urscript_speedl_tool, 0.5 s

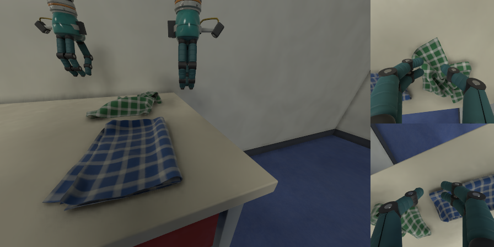R 4 45 360, -1 100 0, 0 0 -100, 32, tips 0 -25 146, 12 24 147, -12 24 147. L -346 21 453, -1 100 0, -7 0 100, 31, tips 0 25 146, 12 -24 147, -12 -23 147. Base. Head 0 26. Camera 975, 0 44 90, 100 0 0

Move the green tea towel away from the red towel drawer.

speedl(in_tool([0.000, 0.000, 0.000, 0.00, 0.00, 0.00]), a=5) # right
rq_move(191) # right
set_thumb([0.000, 0.000, 0.000]) # right
set_index([0.000, 0.000, 0.000]) # right
set_middle([0.000, 0.000, 0.000]) # right
speedl(in_tool([-0.107, 0.016, -0.001, 0.00, 0.00, 0.19]), a=5) # left
rq_move(191) # left
set_thumb([0.000, 0.000, 0.000]) # left
set_index([0.000, 0.000, 0.000]) # left
set_middle([0.000, 0.000, 0.000]) # left
set_base([0.036, -0.012, 0.187])
set_head([0.00, 0.00])
